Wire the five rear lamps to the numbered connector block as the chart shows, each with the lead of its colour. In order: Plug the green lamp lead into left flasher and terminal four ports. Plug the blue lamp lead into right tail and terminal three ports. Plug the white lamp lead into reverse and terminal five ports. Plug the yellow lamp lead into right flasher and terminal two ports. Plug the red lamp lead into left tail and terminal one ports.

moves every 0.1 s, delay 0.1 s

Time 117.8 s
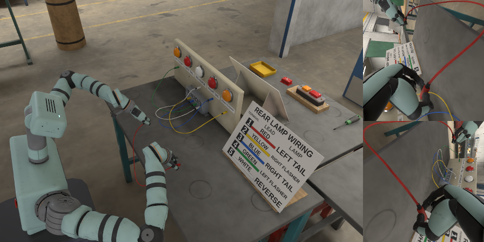C540 R495732459561579498482516597002t514528590i516548592m506538553e473715368 L458732529540582541429500570002t514472590i516452591m506462553e359691562

R494487519497478501500 L513487484499522500500
R495490513498484501500 L509490489499516500500
R497493506 L504494494500509500500
R498497501500498500500 L501497497
Rt501507496 Lt502492497i501508496
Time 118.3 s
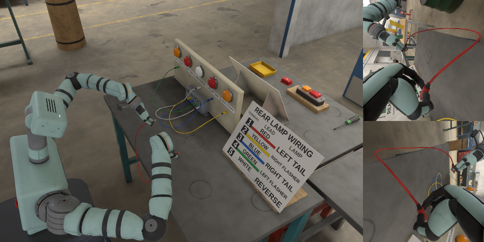C540 R493727467558580512454520587002t514529590i516548592m506538553e475713376 L464727522550582527453500588002t514472590i516452591m506462553e365692561

Rt501505498i500494497 Lt502495498i500505498
Rt501504499i500495498 Lt502496498i500504498
hold
Rm500500501 L498499500m500500501
Ri501495497 L498500500
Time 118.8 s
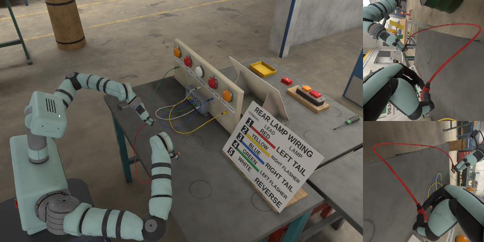C540 R493727467558580512454520587002t514528591i515548592m506538553e475713376 L464727522550582527453500588003t515472590i516452592m506462553e365692561

hold
hold
hold
hold
hold
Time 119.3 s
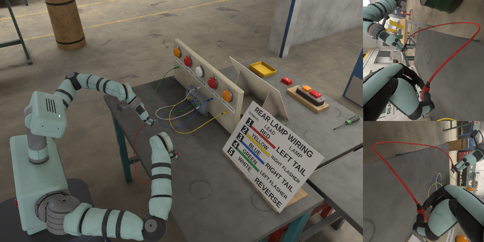C540 R493727467558580512454520587002t514528591i515548592m506538553e475713376 L463728522550582527453500588003t515472590i516452592m506462554e365692561

hold
B503504500
Lt500496499 B507511500
B511519500
B515525500
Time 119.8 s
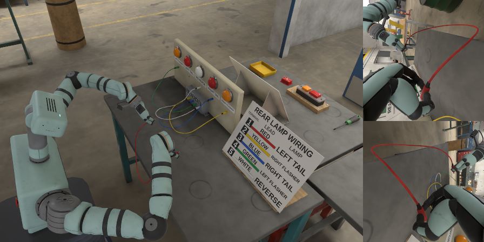C540 R493727470558580513454519587002t514528591i515548592m506538553e475713379 L464727525550582527453500588003t515472590i516452592m506462554e366692564

B519531499
B523537499
B526542499
B528547500
B531551500
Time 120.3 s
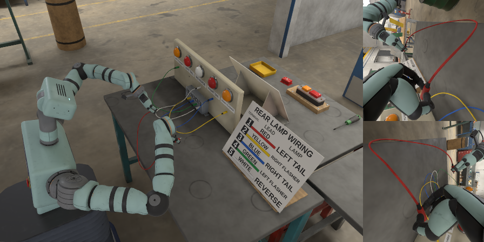C540 R495727493558580512454520587002t514528591i515548592m506538553e476714400 L466728549550582527453500588003t515472591i516452592m506462554e367692585

B534554499
B535557499
B535559499
L498498500 B536559499
B536559500
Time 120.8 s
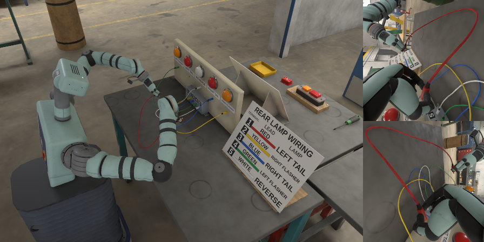C540 R497728530558580512455520587002t514528591i515548592m506538553e478714435 L468728585550582526454500589003t515472591i516452592m506462554e369692620

B536559500
B535557499
B533554499
B531551500
B529547500
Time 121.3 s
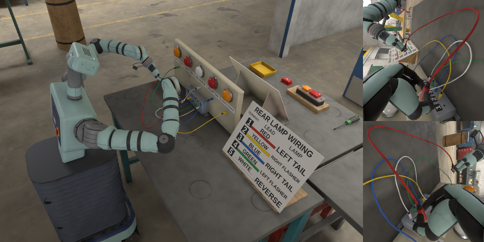C540 R499728567558580512455520587002t514528591i515548592m506538553e480713472 L470728622551582526454500589003t515472591i516452592m506462554e372692657

B526542499
B523537499
B520532500
B516526500
B511519500
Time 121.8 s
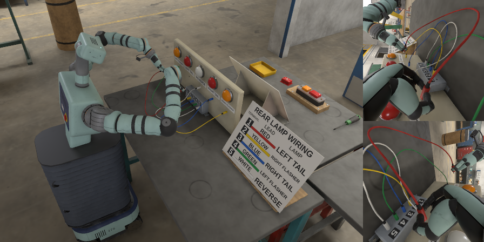C540 R501727591558580512455520587002t514528591i515548592m506538553e482713498 L472728646551582526454500589003t515472591i516452592m506462554e374692684

B507511500
B503505500
hold
Lt499495498
hold
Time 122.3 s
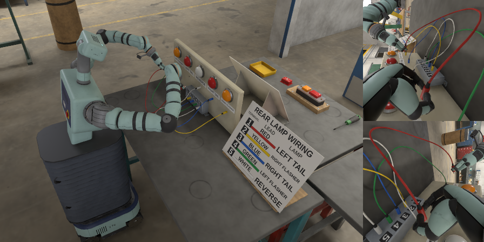C540 R501727595558580512455520587002t514528591i515548592m506538553e482713504 L472728651551582526454500589003t515472591i516452592m506462554e374692690

Rt500505497
hold
hold
hold
R496508507
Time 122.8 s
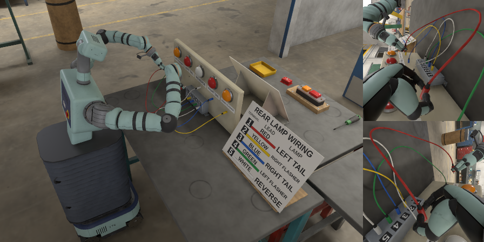C540 R501727596558580512455520587002t514528590i515548592m506538553e482713505 L472728651551582526454500589003t513472590i516452592m506462554e374692690

R493520516
R491529524500499500500
R489535529
R488538530t500505498
R491538530501499500500t500506498i501494497
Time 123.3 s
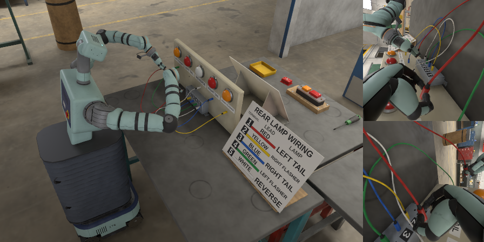C540 R497742607558581512454520587002t514528590i515548592m506538553e483721512 L472728651551582526454500589002t513472590i516452592m506462554e374692690

R499537530t500507497i501493496m500500499
R507536528t501508497i502492496
R512527521t501509496i502491495
R514517513i502490494
R509507505t501509496
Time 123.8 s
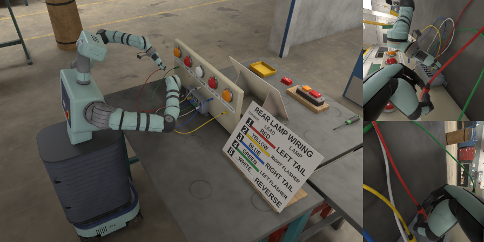C540 R500761622557581513453520586002t514528590i517547592m506538553e480733526 L472728651551582526454500589003t513472590i516452592m506462554e374692690

hold
R500497499500500499500t501508496i501492495
Rt501505498i500495497
Rt501504498
R502499501
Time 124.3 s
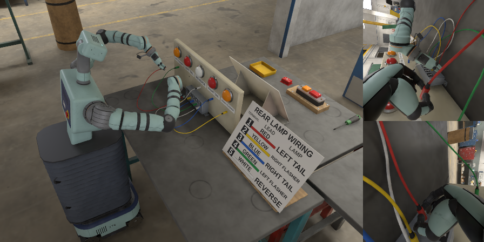C540 R502762623558580513454520586002t513528590i516547592m506538553e479734528 L472728651551582526454500589003t513472590i516452592m506462554e374692690

R506498503m500500501
R507497503
R505498502
R503497502 Lt502496498
R501495501
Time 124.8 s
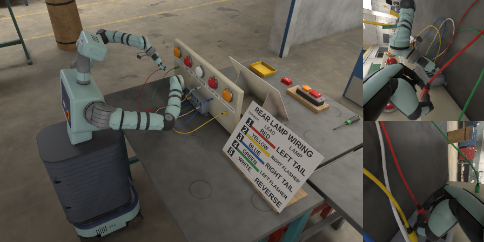C540 R505762625558580513454520586003t514527590i515547592m506538553e479733530 L472728651551582526454500589003t513472590i516452592m506462554e374692690

R500495500t500506498
Rt500507498i501494497
Rt500508497i501493496m500500499
Rt500509496i502492495
Rt500510495i502490494
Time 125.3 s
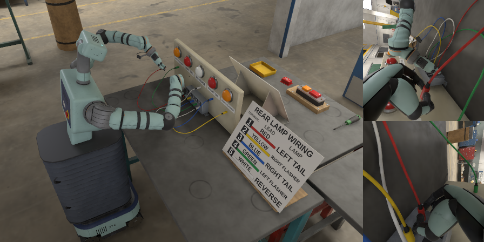C540 R505761625558580513454520586003t515527591i515547592m506538553e479733530 L472728651551582526454500589003t515472590i516452592m506462554e374692690

R501498500500499500500t501516492i503486490m500500501
R501499500500497500500t502518490i503484488
R502499500501495500500m500499500
R504499501501494500500m500500499
R506499501500493499500
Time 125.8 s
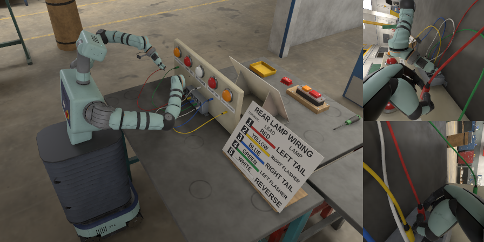C540 R505761625557580516450519584002t515527591i516547592m506538553e479733530 L472728651551582526454500589003t515472590i516452592m506462554e374692690

R506499501500493499500
R507499501500494500500
R507499501500496500500
R507499501
R507499501
